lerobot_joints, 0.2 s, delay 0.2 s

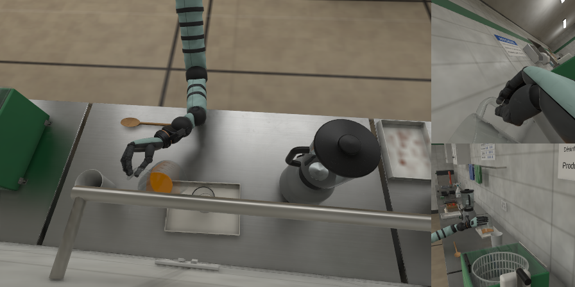R joints -8 28 84 43 3 48, 704 -92 206, 100 -9 0, -8 -84 53, 4, tips 15 36 124, 21 54 125, 5 55 126, -12 56 122, -29 50 109. Torso joints 224. Base. Camera 900 199 880, -41 -7 -91, -8 100 -4
{"j1.pos": -7.7, "j2.pos": 28.0, "j3.pos": 84.2, "j4.pos": 42.6, "j5.pos": 2.6, "j6.pos": 47.9, "grip.pos": 4, "thumb_x.pos": 14.8, "thumb_y.pos": 36.1, "thumb_z.pos": 124.0, "index_x.pos": 21.1, "index_y.pos": 54.2, "index_z.pos": 124.6, "middle_x.pos": 5.0, "middle_y.pos": 55.2, "middle_z.pos": 125.5, "ring_x.pos": -11.6, "ring_y.pos": 56.2, "ring_z.pos": 121.9, "little_x.pos": -28.8, "little_y.pos": 50.3, "little_z.pos": 108.9, "t1.pos": 223.7, "forward.pos": 0.0, "left.pos": 0.0, "turn_left.pos": 0.0}

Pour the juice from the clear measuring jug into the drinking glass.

{"j1.pos": -9.1, "j2.pos": 29.5, "j3.pos": 80.6, "j4.pos": 41.9, "j5.pos": 11.3, "j6.pos": 35.5, "grip.pos": 0, "thumb_x.pos": 22.3, "thumb_y.pos": 68.8, "thumb_z.pos": 107.2, "index_x.pos": 20.0, "index_y.pos": 41.5, "index_z.pos": 118.3, "middle_x.pos": 5.0, "middle_y.pos": 45.3, "middle_z.pos": 120.9, "ring_x.pos": -11.6, "ring_y.pos": 49.6, "ring_z.pos": 119.1, "little_x.pos": -31.8, "little_y.pos": 50.3, "little_z.pos": 108.9, "t1.pos": 223.8, "forward.pos": -0.1, "left.pos": 0.2, "turn_left.pos": 0.0}
